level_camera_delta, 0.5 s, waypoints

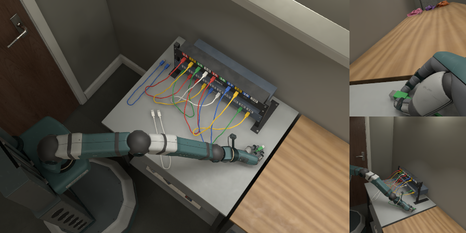R 363 1669 531, 61 53 59, 70 0 -72, 2, tips 16 34 123, 16 58 125, 7 44 69. Base. Camera 2480, -1 92 38, 100 1 0

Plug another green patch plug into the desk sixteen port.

R482479512500498500498t500513496i502487495m500500495 B500500500
